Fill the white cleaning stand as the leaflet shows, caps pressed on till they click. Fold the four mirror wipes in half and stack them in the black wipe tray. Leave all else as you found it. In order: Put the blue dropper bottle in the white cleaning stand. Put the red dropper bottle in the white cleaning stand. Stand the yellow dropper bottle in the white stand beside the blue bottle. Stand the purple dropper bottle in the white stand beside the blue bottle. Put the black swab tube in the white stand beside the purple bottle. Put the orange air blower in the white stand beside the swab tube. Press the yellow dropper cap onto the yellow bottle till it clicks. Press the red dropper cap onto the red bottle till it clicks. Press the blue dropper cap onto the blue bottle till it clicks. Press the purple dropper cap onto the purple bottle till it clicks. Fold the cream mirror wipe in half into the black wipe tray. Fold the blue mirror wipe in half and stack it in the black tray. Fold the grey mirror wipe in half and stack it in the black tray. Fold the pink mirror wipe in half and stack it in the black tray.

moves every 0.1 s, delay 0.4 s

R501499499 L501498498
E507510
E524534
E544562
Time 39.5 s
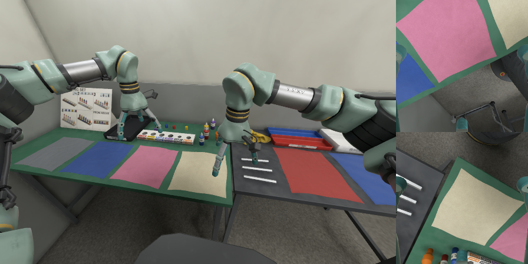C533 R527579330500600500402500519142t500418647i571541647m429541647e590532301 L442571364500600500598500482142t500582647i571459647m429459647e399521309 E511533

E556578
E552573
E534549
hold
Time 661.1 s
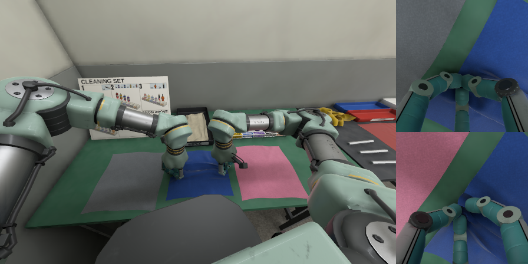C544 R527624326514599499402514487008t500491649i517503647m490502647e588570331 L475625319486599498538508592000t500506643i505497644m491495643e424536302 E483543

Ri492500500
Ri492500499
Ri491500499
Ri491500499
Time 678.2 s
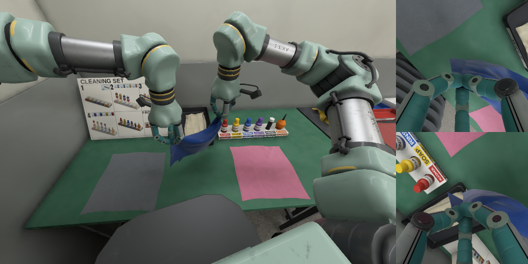C544 R522574346503599511412508453000t500495646i508500647m498507645e587533329 L476581322497600500502500600000t500507644i505498645m490495644e417512289 E483543

R504506467497511499500 L499509485499511501500
R504507467498511499500 L499509485499511501500
R504507467498511499500m526479474 L499510484499511502500
R504507467497511499500 L499510485499511502500
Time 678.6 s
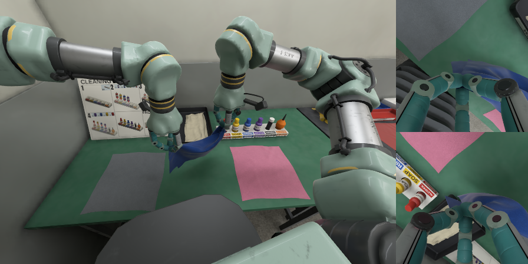C544 R524576335505600508407508465000t500495646i508500647m498507645e588536330 L476584317494600499516502599000t500507644i505498645m490495644e416512289 E483543

R503507470497510500500 L500509487500510502500
R502506474498509500500 L500507489500508501500
R501504480499506500500 L500505491500506501500
R500502485499504499500 L499504493500504501500
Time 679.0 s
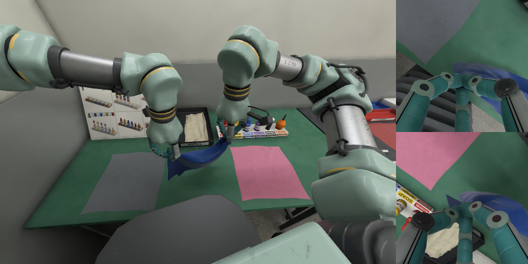C544 R526578324507600504403508478000t500495646i508499647m498507645e587540331 L476588312492600499529503596000t500507644i505498645m490495644e416513290 E483543

R500501491
L499500497500501500500
R500499498499501500500
hold
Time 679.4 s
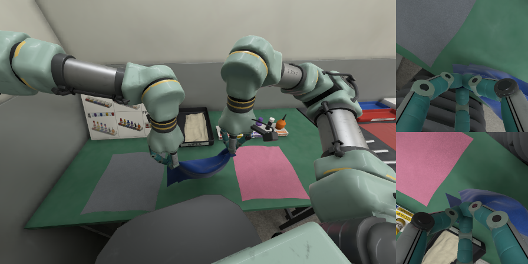C544 R527581315507600502401508487000t500495646i508499647m498507645e585544332 L476591309490600499538504592000t500507644i505498645m490495644e416513290 E483543

hold
hold
hold
R499499498501500500500 L500500499
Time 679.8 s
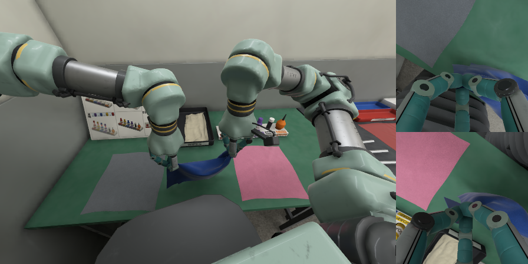C544 R527581314508600500401508489000t500495646i508499647m498507645e585544332 L476591308490600500540504592000t500507644i505498645m490495644e417514290 E483543

R499502498 L500502499
R499505498 L500506499500501500500
R500509499500501499500 L500510499
R500513499500502499500 L500514499
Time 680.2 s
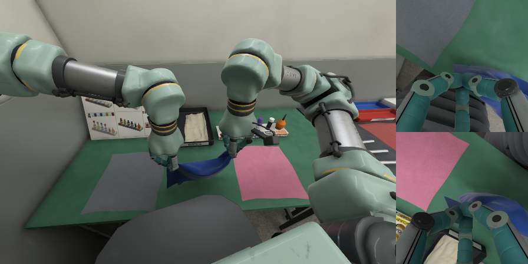C544 R527581314508600500401508489000t500495646i508499647m498507645e585545332 L476591308490600499540504592000t500507644i505498645m490495644e416514290 E483543

R500516499500503499500 L500516500500501500500
R499517499501502499500 L499516500
R499517500 L499515501
R499516502500501499500 L499513502
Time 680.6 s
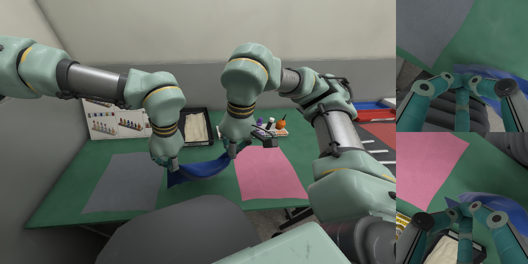C544 R527584314509600501401509490000t500495646i508499647m498507645e585547333 L476594308490600499540505591000t500507644i505498645m490495644e417516292 E483543

R499515504 L500512504
R499514508 L500511506
R499513510 L499510508500499500500
R499513513 L499509509
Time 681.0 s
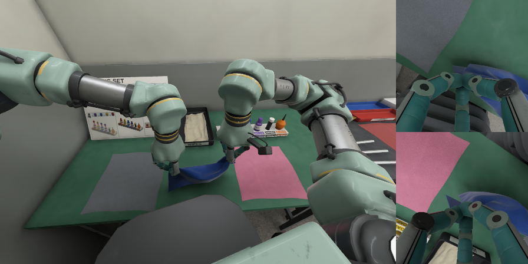C544 R527590314510600501401510492000t500495646i508499647m498507645e585551333 L476600309490599499541505591000t500507644i505498645m490495644e417520294 E483543

R498513514501500500500 L499508510501499500500
R498513516 L499508511501499500500
R498513516 L499508512
R498512516 L498508512500499500500
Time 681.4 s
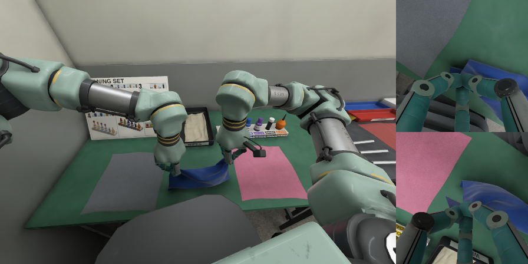C544 R527596317510599500401510493000t500495646i508499647m498507645e587554332 L476604312490599499540505591000t500507644i505498645m490495644e418522295 E483543

R499512516 L498507512
R499512516 L499507511501499500500
R499513514 L499508511501499500500
R498513513501500500500 L499509510501498500500
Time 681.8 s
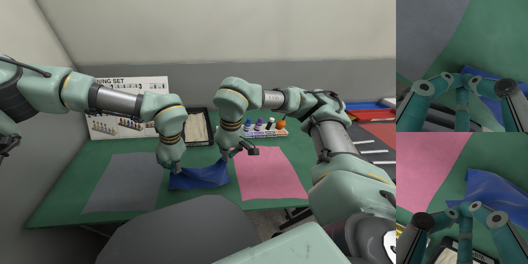C544 R526601323510599501401510493000t500495646i508499647m498507645e588556332 L476608316490599499539505592000t500507644i505498645m490495644e419525296 E483543

R498513513 L499509510
R498512513502500500500 L499509510500498500500
R498513513 L499508510500498499500
R499512513 L499508510
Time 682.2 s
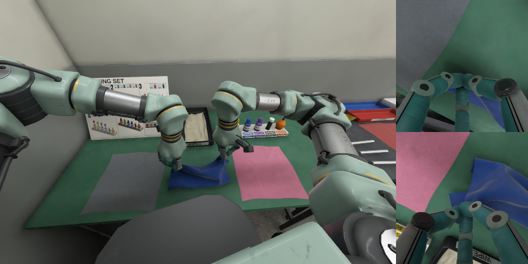C544 R526606329510599501401510492000t500495646i508499647m498507645e589559331 L475611320490599500538504592000t500507644i505498645m490495644e420528298 E483543

R499513513501500500500 L499508510501498500500
R499512513502500500500 L499509510501498500500
R499512513 L499509510501498500500
R498512513502500500500 L499509510501498500500
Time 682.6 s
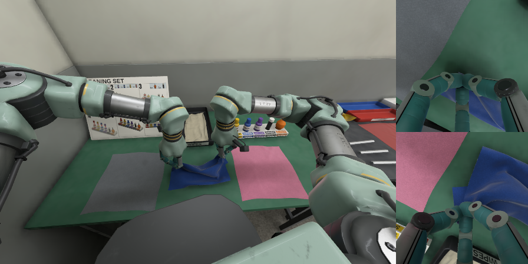C544 R526611334510599502401510493000t500495646i508499647m498507645e589561331 L475614324490600499536504593000t500507644i505498645m490495644e421531299 E483543

R498512513 L499508510500498500500
R498512513502500501500 L499508510500498500500
R499511512 L499507509500498500500
R499509510 L499506507501498500500
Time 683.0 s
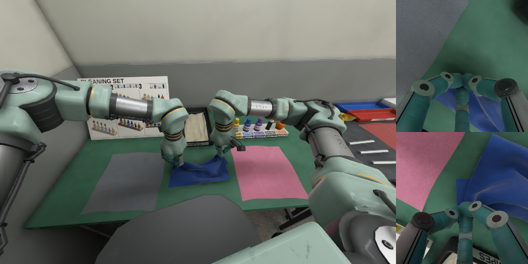C544 R525616339510599503401510493000t500495646i508499647m498507645e589563331 L475618328490600499534504594000t500507644i505498645m490495644e422534300 E483543

R499506507501500500500 L499504505
R499504505 L499502503
hold
L500500500
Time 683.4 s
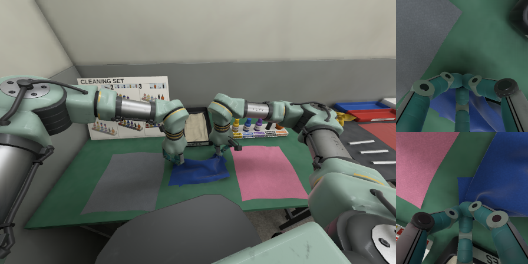C544 R525620344509599505401510493000t500495646i508499647m498507645e588566331 L475621332490599499531504595000t500507644i505498645m490495644e423536301 E483543

R499499499
hold
hold
hold
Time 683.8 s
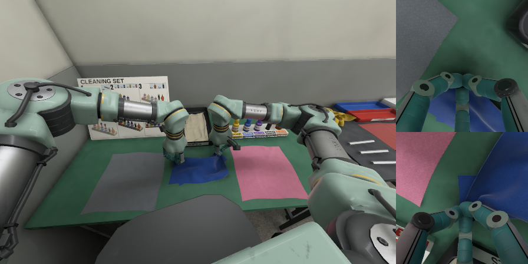C544 R525622346509599506401510493000t500495646i508499647m498507645e588567331 L475622334490599500530503595000t500507644i505498645m490495644e424537301 E483543

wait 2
R500497500
R500496501 L499498499
R501494502501500500500 L499498500
R501492503 L500498500
R501491505502500501500 L500499501
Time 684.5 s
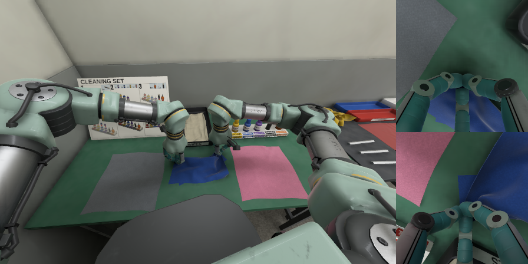C544 R525622347509599506401510493000t500495646i508499647m498507645e588567331 L475622334490599500530503595000t500507644i505498645m490495644e424537301 E483543

R501490506 L501499500
R501490506502500501500 L500499501
R501490506502500501500 L500499500500499500500
R501491507 L500499501
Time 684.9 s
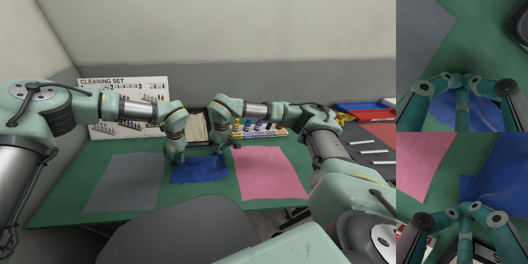C544 R525620348509599507401509493000t500495646i508499647m498507645e588565331 L475622334490599500530503595000t500507644i505498645m490495644e424537301 E483543

R501491507501499501500 L501499500500498500500
R501491508501500501500 L501499501
R501492508501500501500 L501498500500498500500
R500493507501500501500 L500498500
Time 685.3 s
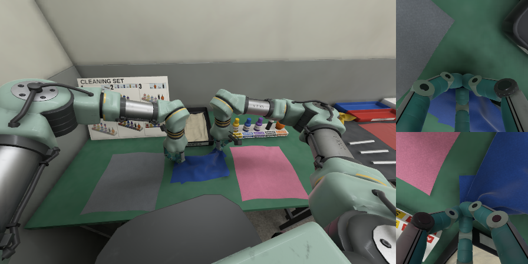C544 R527616352508599509401508494000t500495646i508499647m498507645e591563332 L477621336490599500530503595000t500507644i505498645m490495644e426536303 E483543

R500493505501500501500 L500498500
R500494504501500501500 L500499500501499500500
hold
R500497501
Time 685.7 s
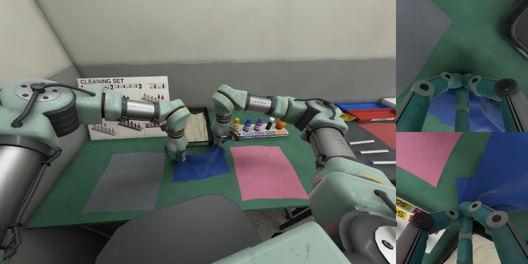C544 R527614355506599509400507493000t500495646i508499647m498507645e591561331 L477621337490599499528504596000t500507644i505498645m490495644e427537304 E483543

hold
hold
hold
Rt500524483i466485470m525479475 Lm512506494
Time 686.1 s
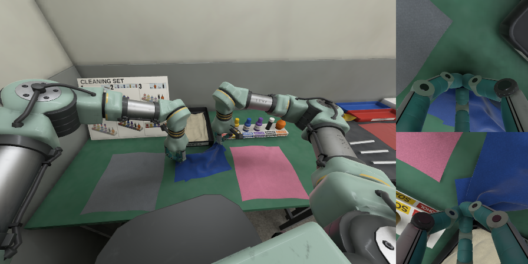C544 R526614355505599510400506493000t500495646i508499647m498507645e590562331 L476622336490599500527503596000t500507644i505498645m490495644e426538302 E483543

R500498497t500515489i475490480m517484484 L500498499t500498498i493503495m507503496
R500498496t500498497i494501493m499495496 L500497499t500507501i505497499m498498500
R500498496t500485500i509509499m485503501 Lt500513502i512492501m492495502
Rt500484501i512511500m482504502 Lt500513503i513491502m490494503
R500499497t500486503i512512502m482505503 L499498498
R500499496t500495501i506506501m493503501 L499497499i505497501m496498501
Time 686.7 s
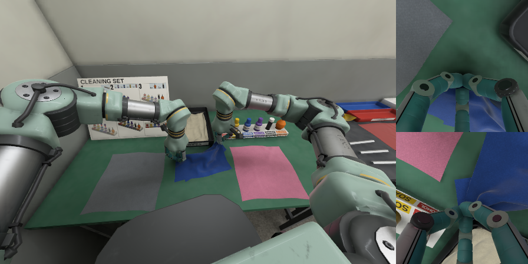C544 R528613356505599510400506493000t500493645i509499646m498507645e592561331 L477621337490599500527503596002t500509644i506497645m491495644e427537304 E483543

Ri501502500m499501500 Lt500501500
R499498496t500501500i499500500
L499498498
R500498497
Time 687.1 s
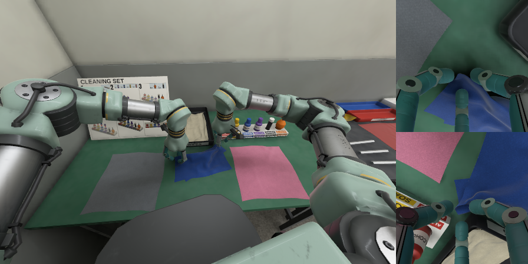C544 R528613356505599510400506493030t500477647i520511647m479511647e592561331 L477621337490599500527503596027t500522647i519489647m482489647e427536303 E483543

hold
hold
L500498499
hold
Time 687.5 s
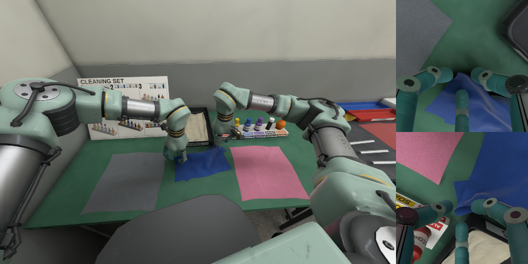C544 R528613355505599510400506493028t500478647i519511647m481511646e592561331 L477620337490599500527503596028t500522647i519489647m481489647e427536303 E483543

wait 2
R499496498500497500500 L500496497500498500500
R499493496499494499500 L500492496500497500500
R500488494498489499500 L501486494500495500500
R501485493497486498500 L501481492501493500500
R501484492497482498500 L501480490501491500500
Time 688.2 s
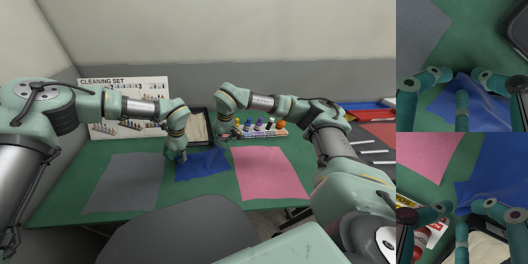C544 R528612355505599510400506492028t500478647i519511647m481511646e592561331 L477620337490599500527503596028t500522647i519489647m481489647e427536303 E483543

R501485491496480498500 L501481489501490500500
R501489490496479498500 L501486489501489500500
R502493489496479498500 L501491489500489500500
R502497488496479498500 L501496488499489500500
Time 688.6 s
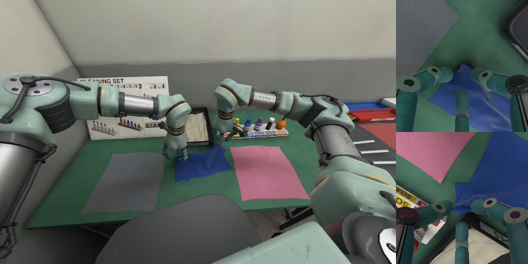C544 R528608353506600508403507477028t500478647i519511647m481511646e593557331 L478615335490599500519502598028t500522647i519489647m481489647e426532302 E483543

R502498488496479499500 L501498488499490500500
R502499487496479499500 L500498488499490500500
R502499487496479499500 L500499487499490500500
R502499486496479499500 L500498487499489500500
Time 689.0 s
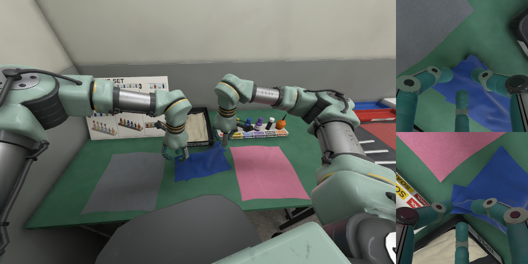C544 R528607348506600505413508452028t500478647i519511647m481511646e592554330 L477612330490599498505502600028t500522647i519489647m481489647e424531300 E483543

R502499486496479499500 L500499487499489500500
R503500485496479499500 L500499488499489500500
R503501485496479499500 L500499487499490500500
R503502484495479499500 L501499487499490501500
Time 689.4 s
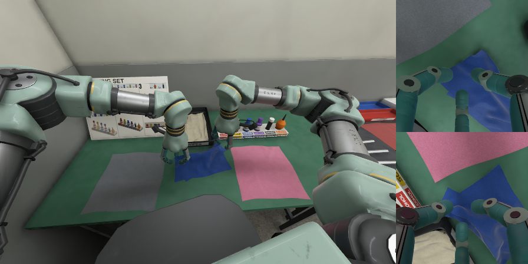C544 R530606345507600501428506431028t500478647i519511647m481511646e595552330 L479611327490599496493503600028t500522647i519489647m481489647e424530301 E483543

R503502484495479500500 L501498487499489501500
R503502483496479500500 L501499487499489500500
R503503483496479499500 L500499486499489500500
R503504482496478499500 L500499486499490500500
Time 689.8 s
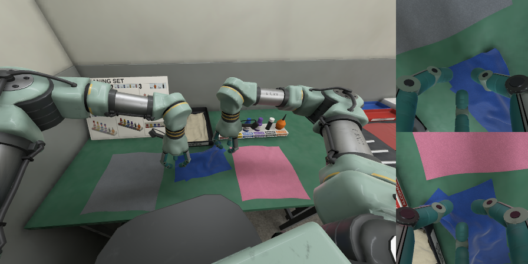C544 R531607340508600498449502414028t500478647i519511647m481511646e596551330 L479611323490599494480504598028t500522647i519489647m481489647e423530301 E483543

R502505482496479499500 L500498486499490500500
R502505483496481500500 L500498487499491500500
R502505485497484499500 L500499488499492500500
R502504488497487499500 L500499491499494500500
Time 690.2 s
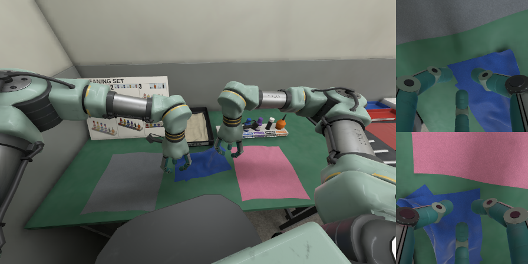C544 R533608334510599495473498404028t500478647i519511647m481511646e596551329 L479611319491599491467506594028t500522647i519489647m481489647e422531301 E483543

R501502491498491500500 L500499493499495500500
R501501495499495500500
R500500497
hold
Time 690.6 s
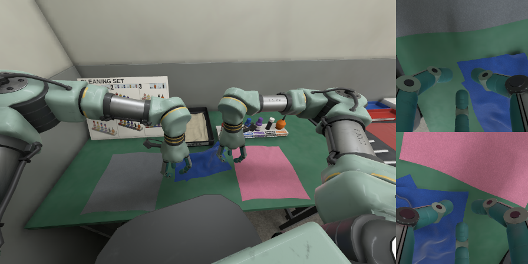C544 R532612328512599493494494400028t500478647i519511647m481511646e595552328 L479612314492599489457507590028t500522647i519489647m481489647e419533299 E483543

hold
L499499499
hold
hold
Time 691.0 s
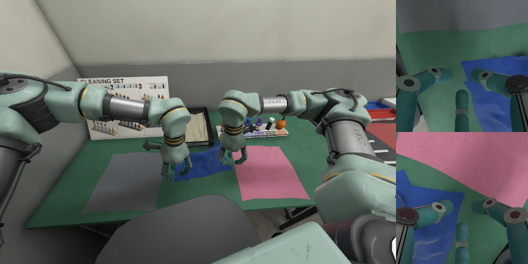C544 R534611328512599493498493400028t500478647i519511647m481511646e597551329 L480611314492599488456507589028t500522647i519489647m481489647e420532301 E483543

hold
hold
R500499499
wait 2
R499500500 L499501499
R499502500 L499503500
R499505500500499500500 L499506500
R499508500500498500500 L500508501501501500500
R499510500 L500510501
R499512500500498500500 L500511501
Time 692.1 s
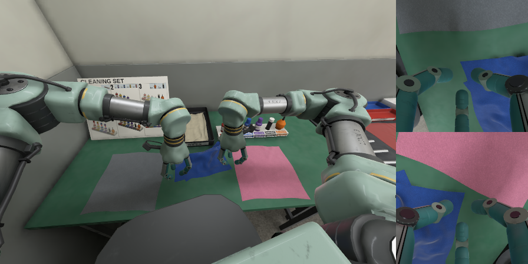C544 R534612329512599493498493400028t500478647i519511647m481511646e597552329 L480612314492599488456507589028t500522647i519489647m481489647e420532301 E483543

R499512499 L500512501500501500500
R499512500500498500500 L499512501
R499512499 L499513500
R499512499500498500500 L499512499
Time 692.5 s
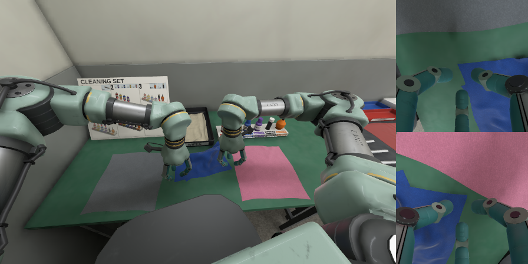C544 R533616328512599493501493400028t500478647i519511647m481511646e595555328 L479616314492599489456507590028t500522647i519489647m481489647e420536300 E483543

R499511499 L500511499
R500509499 L500509499
R500507499 L500507499
R500504499 L499505499
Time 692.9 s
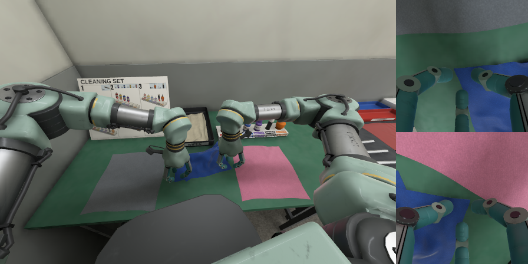C544 R534620329512599493502492400028t500478647i519511647m481511646e596556329 L480620316492599489457507590028t500522647i519489647m481489647e421538302 E483543

hold
hold
hold
R498501499t500505500i496498500m504498500 L500501500t500495500i496503500m504503500
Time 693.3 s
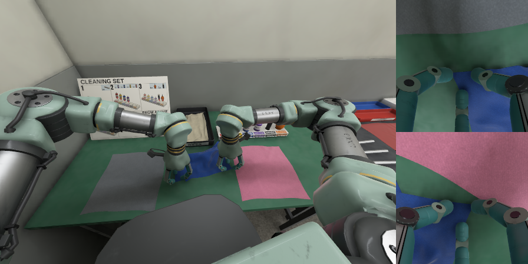C544 R534623329512599493503493400028t500479646i519511647m481511646e596558329 L480623316492599489457507590028t500522647i519489647m481489647e422540303 E483543

R496501500 L501501502
R494502501i496498500m504497500 L502501503t500495500i495503500m504503500
R494502501t500505500i496497500m504497500 L502502503t500495500i495503500m504503500
R494502501500500500500t500504500i496497500m503496500 L502502504t500495500i495502500m504503500
R494502501t500504501i496497500m503496501 L502502504t500496500i495503500m504503500
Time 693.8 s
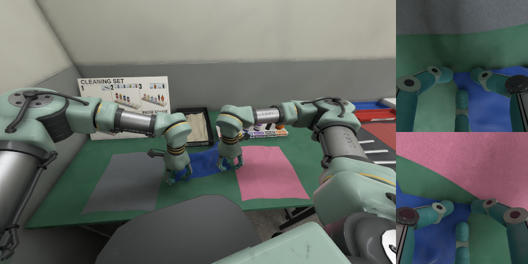C543 R534623330512599494503493400025t500481647i518510647m482511646e596558330 L480623316492599489457506590024t500520647i518490647m483490647e422540303 E483543

Rt500504501i495498500m503496501 Lt500496500i495503500m504504500
Rt500504501i495498500m502496501 Lt500496500i495503499m503504500
Rt500504500i495497500m503495500 L500501500t500496500i495503499m503505500
R499502500t500505500i495497500m504494500 Lt500496501i495503500m503505500
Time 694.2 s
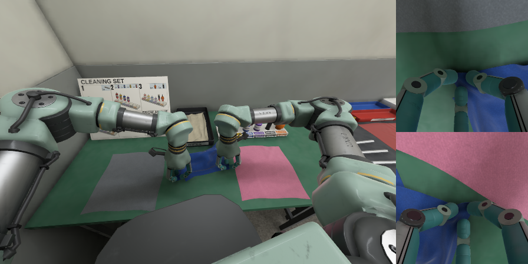C544 R530624329512599493503493400013t500487646i513507647m488509646e593559330 L479624317492599489457507590011t500513646i512493647m488491647e422542302 E483543

Rt500506500i495497500 Lt500496500i496502500m503505500
Ri494497499m504493499 Lt500499500i495503500m504505500
Rt500506499i493496499m505493499 Lt500500499i494504499m505506499
Rm505492499 Lt500493497i492504495m507507495
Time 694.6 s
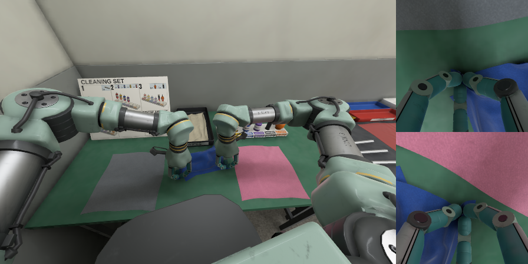C543 R531623331512599493503493400004t500492647i508505647m492509647e593558331 L481623319492599489457507590002t500509646i507496647m492492647e424541304 E483543

Rt500508496i490494494m508491495 Lt500483491i479511484m519513485
Rt500519489i477485482m521484484 Lt500475484i470517472m528519474
Rt500527481i467480469m531478471 Lt500474482i467519468m531519471
Rt500529479i464478465m532477468
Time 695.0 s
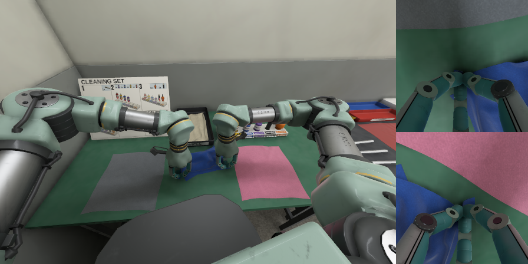C544 R529624330512599493503493400000t500495648i506504649m494508649e592559330 L480624317492599489457507590000t500509647i505498649m494494648e423542303 E483543

Ri464478466 Li467519469
Rt500528480
R501501500 L498499500
R501499500 L498498500
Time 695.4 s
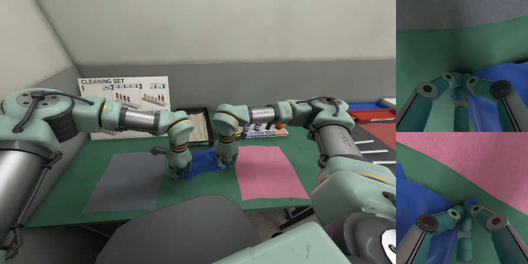C544 R530624330512599493503493400000t500497647i505505649m496507647e592559330 L480625317492599489457507590000t500505646i505497648m495496646e423542303 E483543

R501496500m532477469 L498495500
R500493500 L499492500t500477484i469518472m528518475
R499490500t500526482i466479470m529479473 L499489500t500483490i476514481m521514483
R499487500t500520487i473483478m523483481 L499488500t500488493i482510487m515510489
R499487500t500520488i473483479 L499487500t500485491i479512484m518512486
R499488501t500522485i470482475m525481478 L500488501t500482489i475514481m521514483
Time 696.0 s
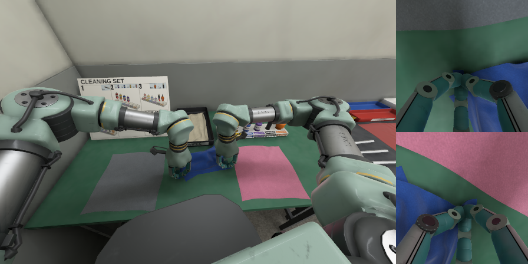C544 R530624330512599493503493400000t500497647i506504649m496506647e592559330 L480624318492599489457507590000t500505646i505497648m495496646e422541302 E483543

R500489501t500501499i497497497m501495499 L500489501t500480487i473516477m524516480
R500490501t500499499 L500490500t500478485i470517474m527517477
R500492500t500500499i497498497 L499492500t500476483i468518470m529518473
R499494500t500508495i488493492m510491493 L499494499t500475482i467519469m530519472
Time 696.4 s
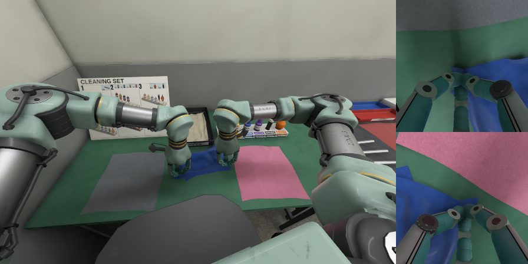C544 R531619331512599493503493400000t500497647i506504649m496507648e594555331 L481619319492599489457507590000t500505646i506497648m495496647e423537303 E483543

R499496499t500515491i480489486m518488487 Lt500481487i473515477m524516479
Rt500513493i482490489m516489489 Lt500487492i480510485m516512487
Rt500509496i487493493m511492493 Lt500494496i488506492m508507493
Rt500504498i493497497m505496497 Lt500499499i495501497m501504498
